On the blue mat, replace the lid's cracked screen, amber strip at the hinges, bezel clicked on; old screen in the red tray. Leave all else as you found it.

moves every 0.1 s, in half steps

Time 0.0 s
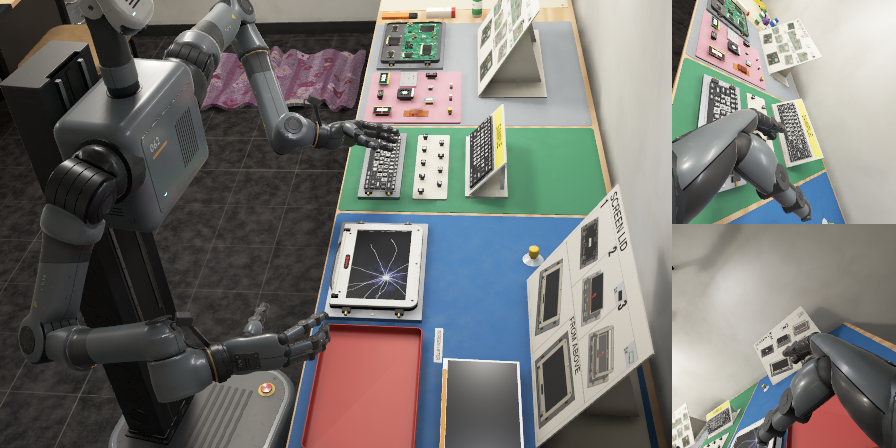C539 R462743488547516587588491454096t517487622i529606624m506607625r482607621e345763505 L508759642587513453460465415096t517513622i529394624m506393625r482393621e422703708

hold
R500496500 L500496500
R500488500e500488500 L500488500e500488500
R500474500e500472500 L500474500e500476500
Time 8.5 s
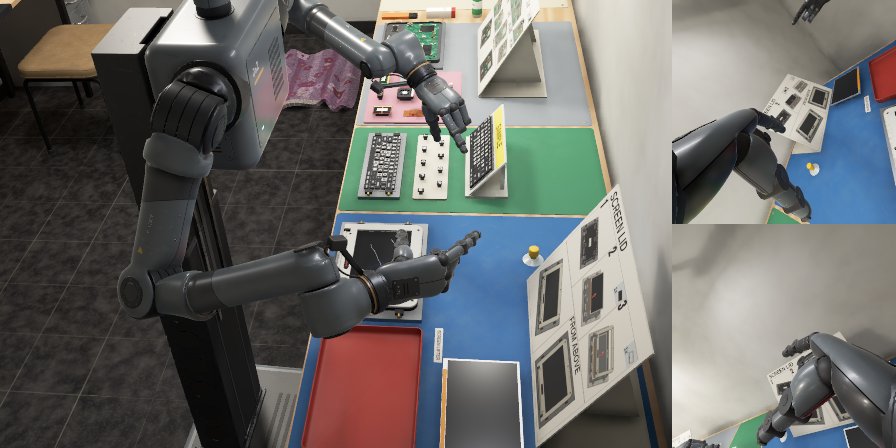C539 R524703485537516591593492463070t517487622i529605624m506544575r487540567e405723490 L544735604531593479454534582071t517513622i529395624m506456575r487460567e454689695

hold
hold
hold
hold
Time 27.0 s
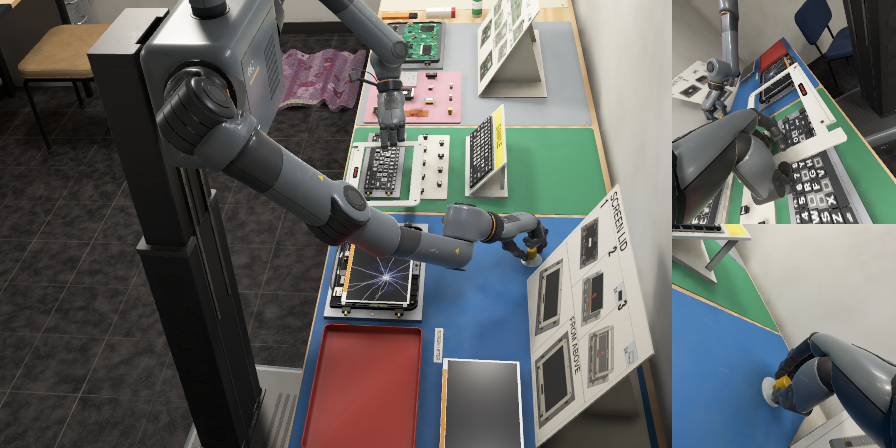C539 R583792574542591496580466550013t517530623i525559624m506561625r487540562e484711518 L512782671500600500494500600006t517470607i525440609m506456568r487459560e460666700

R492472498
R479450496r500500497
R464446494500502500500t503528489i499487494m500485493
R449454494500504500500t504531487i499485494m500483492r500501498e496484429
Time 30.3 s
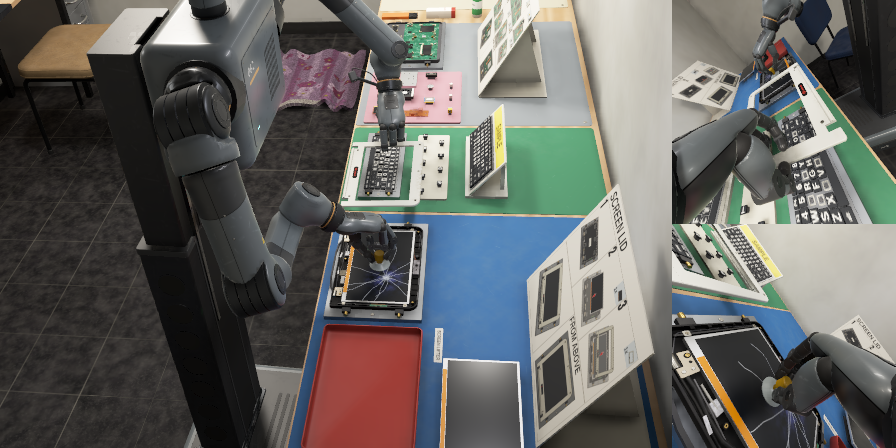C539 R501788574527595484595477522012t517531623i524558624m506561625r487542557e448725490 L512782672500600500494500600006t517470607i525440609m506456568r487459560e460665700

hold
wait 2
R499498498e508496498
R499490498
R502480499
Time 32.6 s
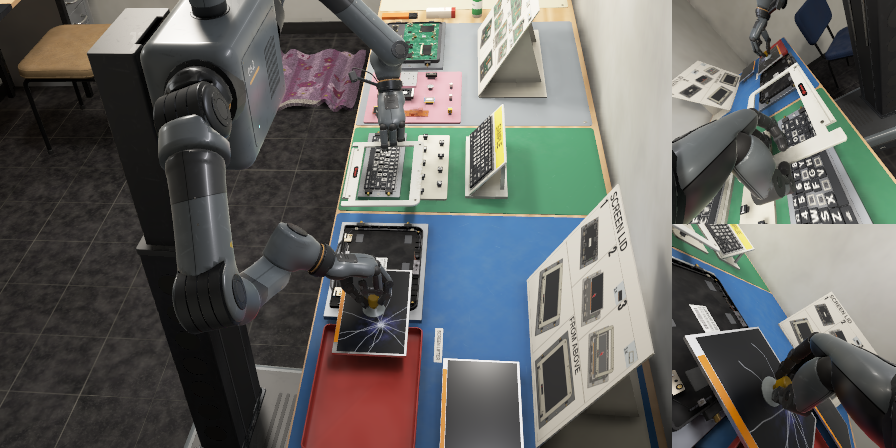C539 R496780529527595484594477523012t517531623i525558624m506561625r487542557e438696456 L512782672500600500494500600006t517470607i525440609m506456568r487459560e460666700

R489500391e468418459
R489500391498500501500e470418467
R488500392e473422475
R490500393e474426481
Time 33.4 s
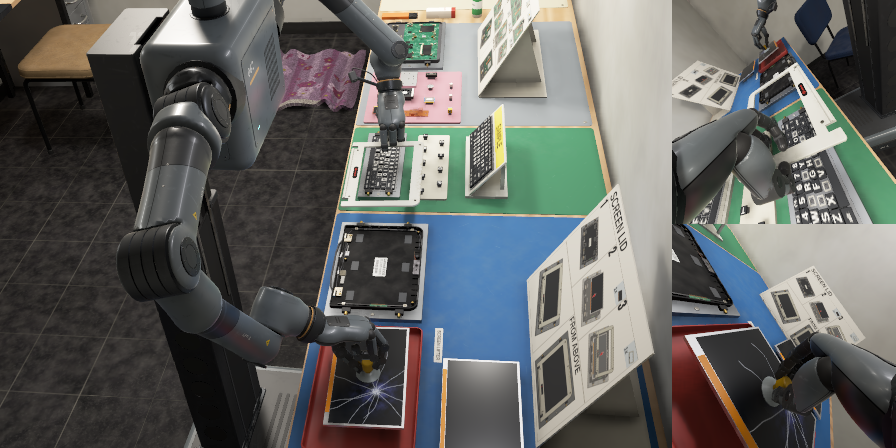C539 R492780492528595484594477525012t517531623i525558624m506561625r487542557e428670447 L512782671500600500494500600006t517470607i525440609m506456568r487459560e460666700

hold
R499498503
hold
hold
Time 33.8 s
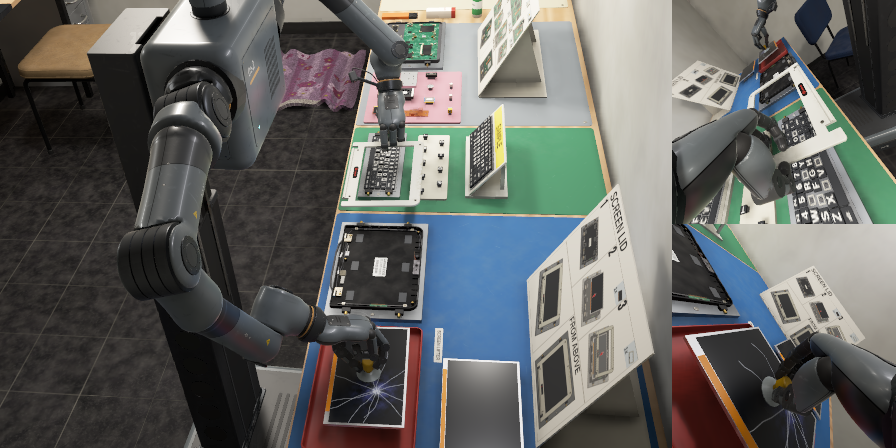C539 R492780492528595483594477525012t517531623i525558624m506561625r487542557e428670447 L512782672500600500494500600006t517470607i525440609m506456568r487459560e460666700

hold
R494518499500504500500
R489536497500506500500
R492534498
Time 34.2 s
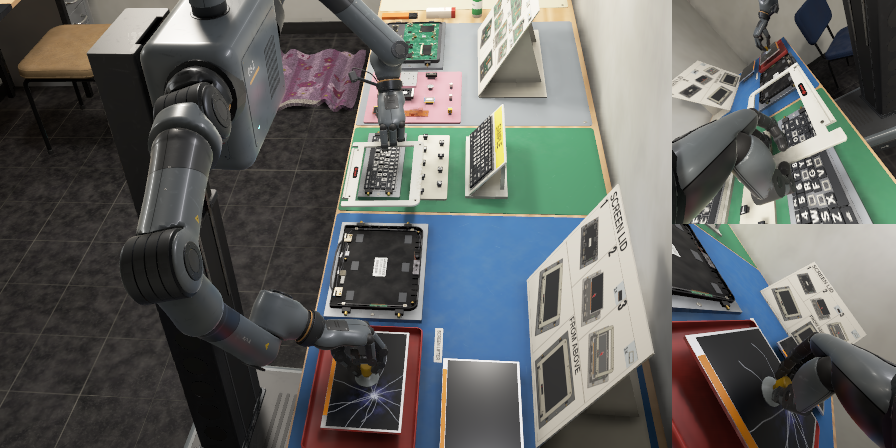C539 R491784492527595483595477522012t517531623i525558624m506561625r487542557e429673447 L512782672500600500494500600006t517470607i525440609m506456568r487459560e460666700

R497524499
R500520500
R498518501
R500518500
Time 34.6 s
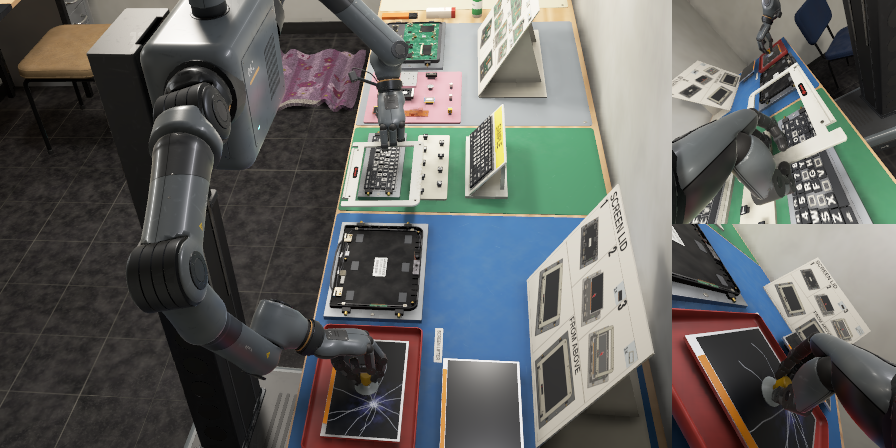C539 R491789492527595483595477522012t517531623i525558624m506561625r487542557e429678448 L512782671500600500494500600006t517470607i525440609m506456568r487459560e460666700

R500518500
hold
R499510498
R499510498
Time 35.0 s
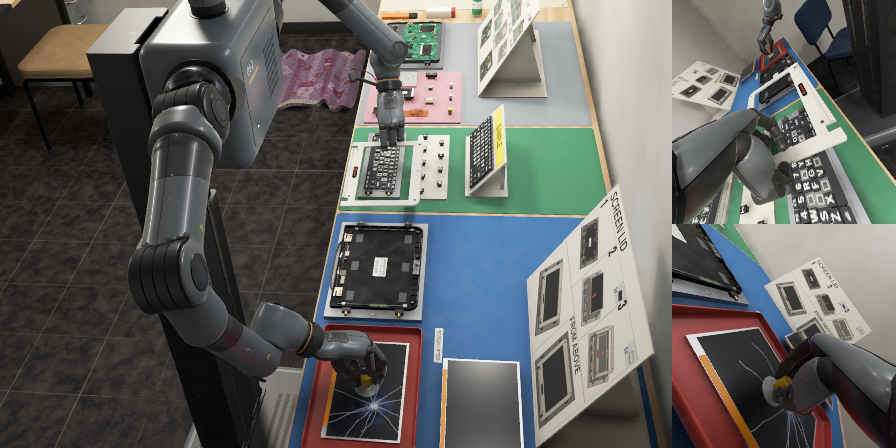C539 R491790492528594483595476522012t516531623i525558624m506561625r487542557e430679448 L512782672500600500494500600006t517470607i525440609m506456568r487459560e460666700

hold
R499510498500500504500
R503506498497500518500
R509502499493500530500
R510502501490500537500
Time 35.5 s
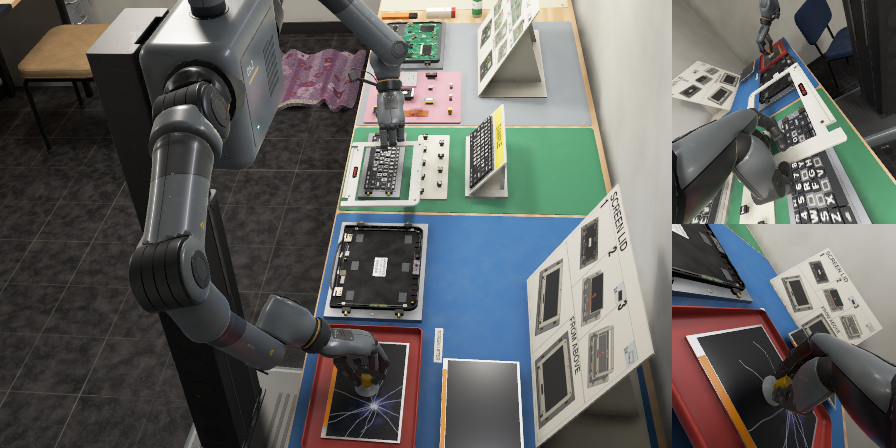C539 R491790492520596481596484522011t517531623i524558624m506561625r487542557e431677448 L512782672500600500494500600006t517470607i525440609m506456568r487459560e460666700

R510502501491500539500e537482496
R510502501491500539500
R510504501491500539500
R510504501492498540500t504537483m500485493r500501500
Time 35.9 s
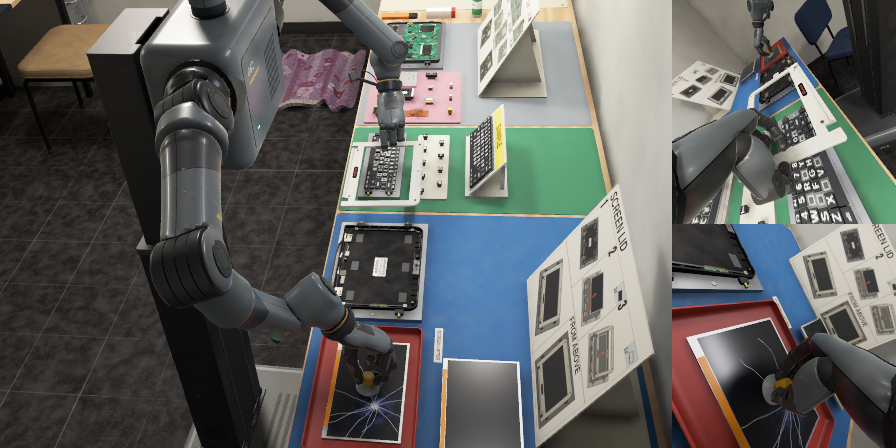C539 R493790492490596474596516522011t517529623i524556623m506558623r487542557e439675448 L512782672500600500494500600006t517470607i525440609m506456568r487459560e460666700

R508504502491498539500
R503502501494500525500
R497502499 L502500499498500501500
R494494499
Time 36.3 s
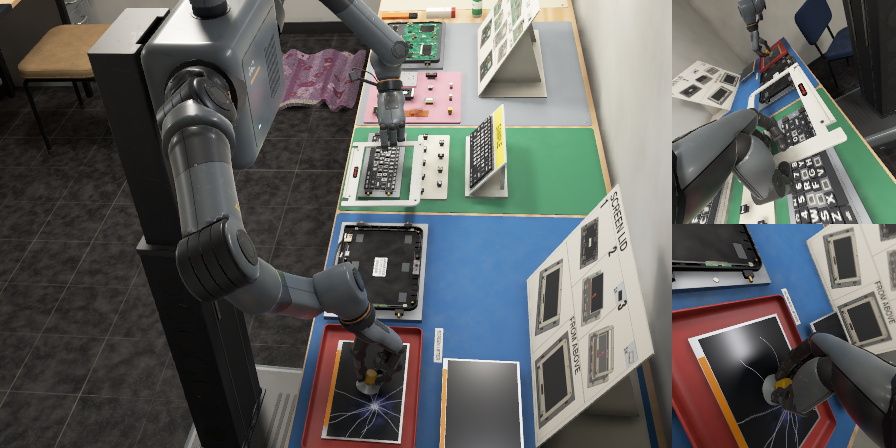C539 R494789492474592471592533521011t517529624i524556623m506558623r486543557e447673449 L512783672500600499494501600006t517470607i525440609m506456568r487459560e460666700

R493486497500500500500
R493478497503500486500 L499498498
R493474497507500472500
R490476499508500464500
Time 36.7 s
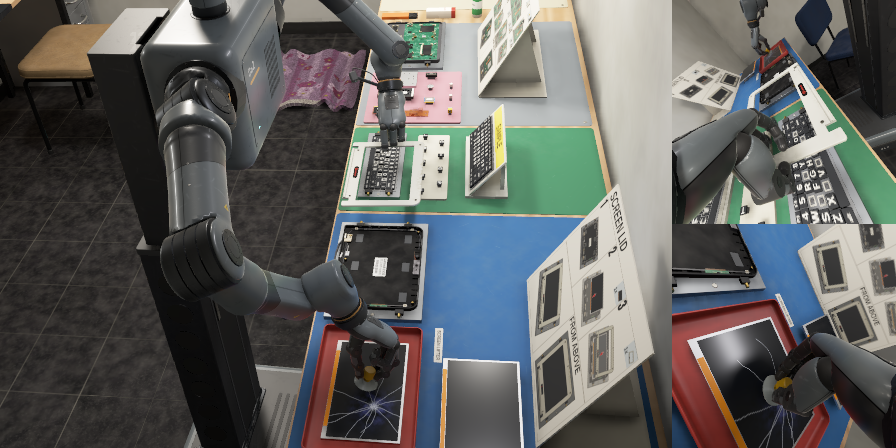C539 R493785492483595472595523522011t516530623i524556624m506559624r486543557e441671447 L512782671500600499494501600006t517470607i525440609m506456568r487459560e460666700

R490480499510500466500 L498500501
R492490498506500480500
hold
R500500500
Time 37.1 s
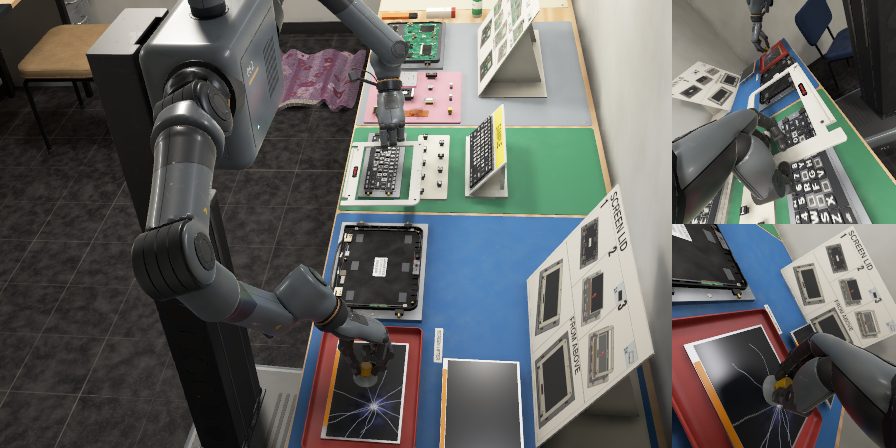C539 R492783492499597476597507523011t516530623i524556624m506559624r486543557e434670447 L512782671500600499494501600006t517470607i525440609m506456568r487459560e460666700

hold
hold
hold
hold
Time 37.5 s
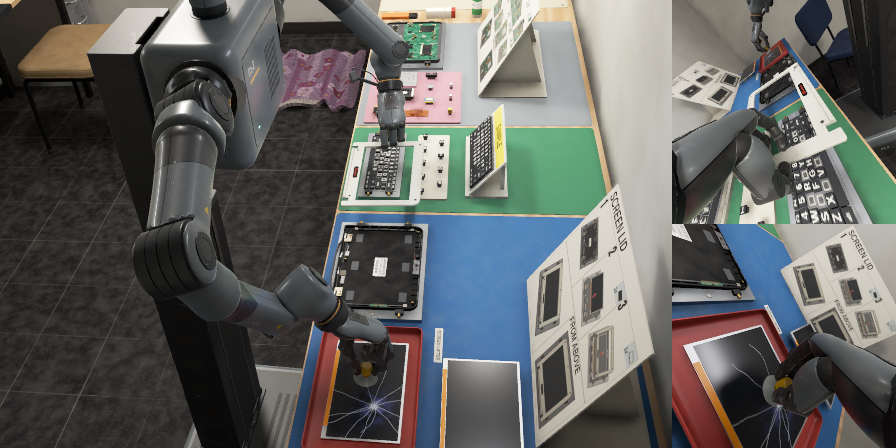C539 R492783492499597476597507523011t516530623i524556624m506559624r486543557e434669447 L512782672500600499494501600006t517470607i525440609m506456568r487459560e460666700

hold
hold
R511480498501500497500
R525464491
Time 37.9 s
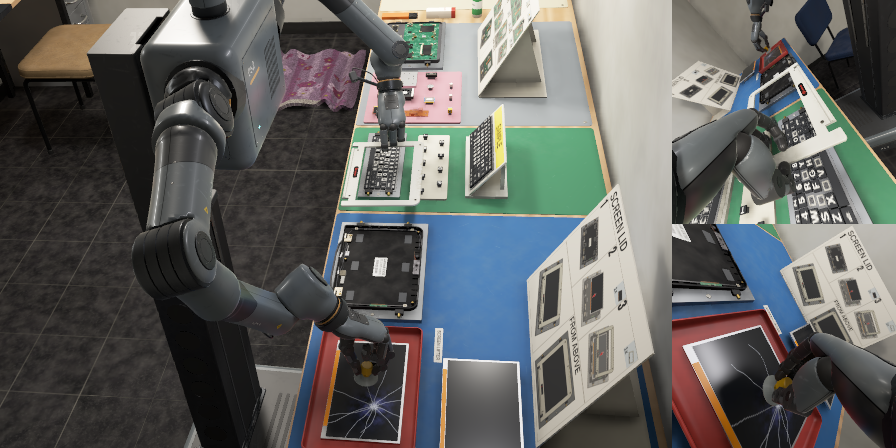C539 R493781492499597476597506523011t516530623i524556624m506559624r486543557e433668446 L512782672500600499494501600006t517470607i525440609m506456568r487459560e460666700

R552472482502498496500e513480499
R578490471503498493500e526496500
R592498467505498492500e530508503
R594498466505500492500e528512504
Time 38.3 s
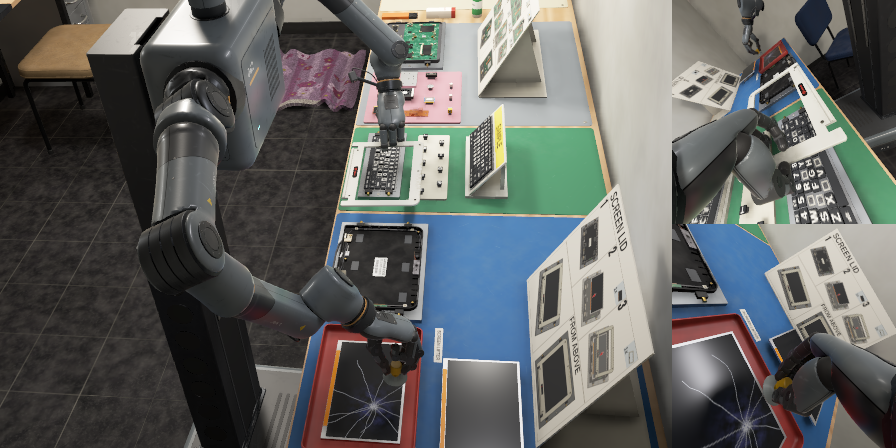C539 R508778486504598479597502524011t516530623i524556624m506559624r486543557e438667446 L512782672500600499494501600006t517470607i525440609m506456568r487459560e460666700

R592496467505500492500e531512504
R591496468504498491500
R591496468504498491500t506538482
R588498467503498493500
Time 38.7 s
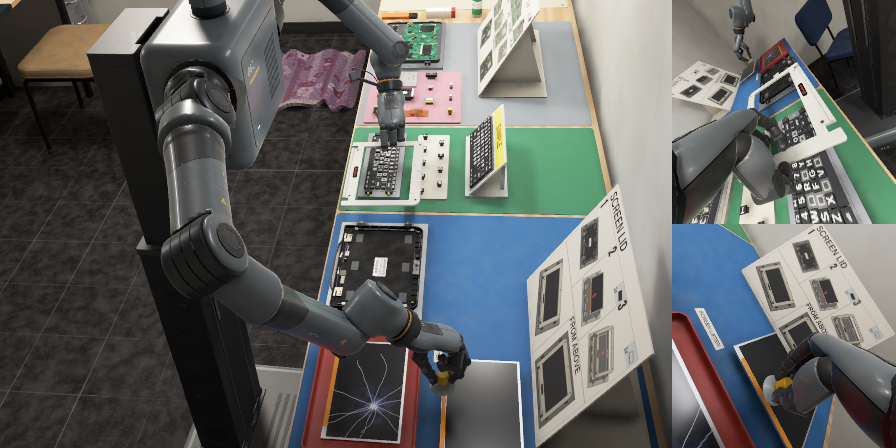C539 R528777479509598482597495525011t516530623i524556624m506560624r486543557e444670448 L512782672500600499494501600006t517470607i525440609m506456568r487459560e460666700

R578506471503498493500
R562514478503500493500
R531512490
R508504498
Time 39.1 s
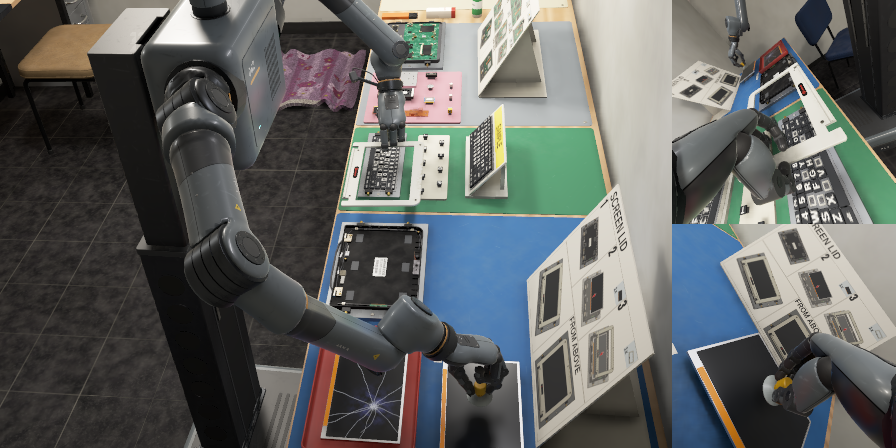C539 R541779474513598484596491525011t516530623i524556624m506560624r486543557e449676450 L512782671500600499494501600006t517470607i525440609m506456568r487459560e460666700

hold
hold
hold
hold
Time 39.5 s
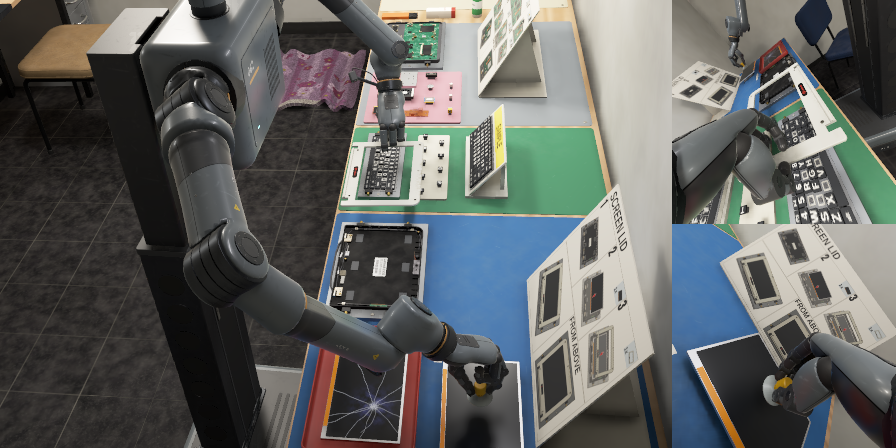C539 R541779474513598484596491525011t516530623i524556624m506560624r486543557e449677450 L512782672500600499494501600006t517470607i525440609m506456568r487459560e460666700

R501518494501502497500
R503534489501504497500
R500532493
R501518497e503516505
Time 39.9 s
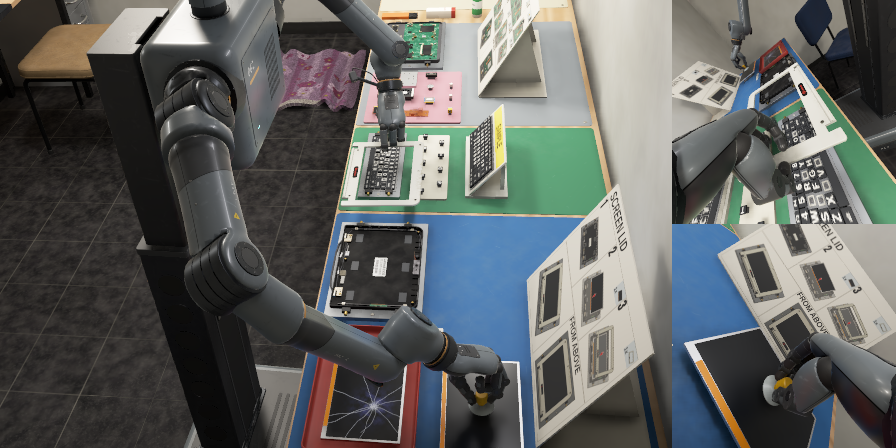C539 R542784473514598484597490523011t516530623i524556624m506560624r486543557e448682451 L512782671500600499494501600006t517470607i525440609m506456568r487459560e460666700

R500514500e502510503
R500512500e500512504
R500508500e499508503
hold
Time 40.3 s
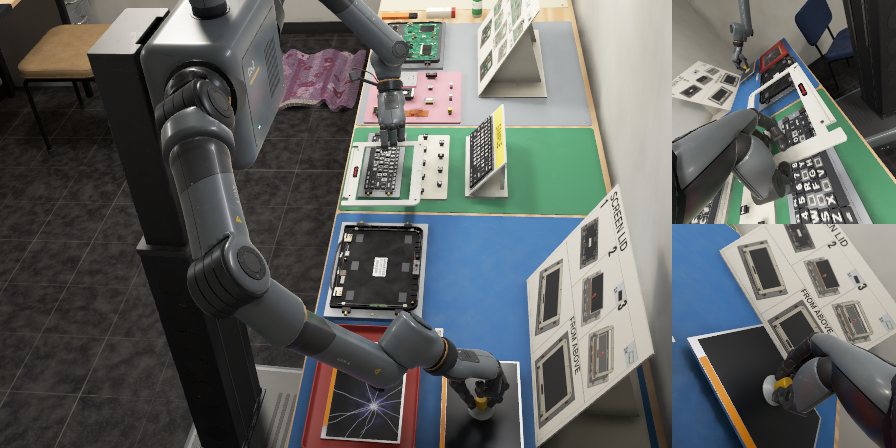C539 R542787473514598484597490523011t516530623i524556624m506560624r486543557e449684452 L512782672500600499494501600006t517470607i525440609m506456568r487459560e460666700

hold
hold
hold
hold
R500504500
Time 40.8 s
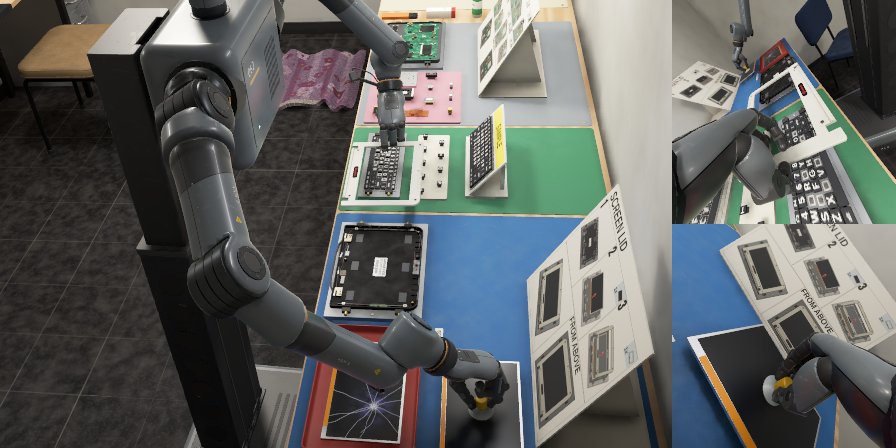C539 R542787473514598484597490523011t516530623i524556624m506560624r486543557e449684452 L512782672500600499494501600006t517470607i525440609m506456568r487459560e460666700

R500506500
hold
hold
hold
R498498501
